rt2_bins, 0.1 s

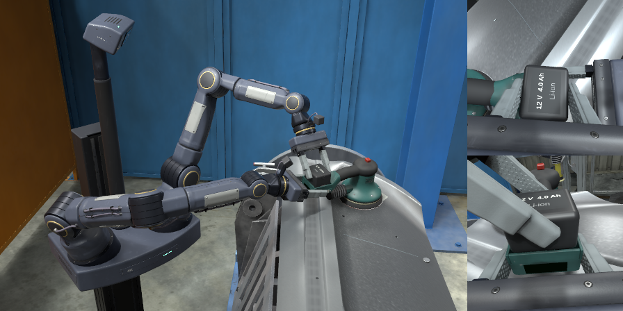R 478 437 1197, 23 94 -26, 96 -26 -9, 74. L 483 437 1247, 60 -13 -79, -26 -96 -4, 56. Camera 1346 -565 1963, -70 55 -45, 62 78 -1

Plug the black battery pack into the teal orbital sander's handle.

0 128 128 128 128 128 128 117 128 128 127 128 127 129 159
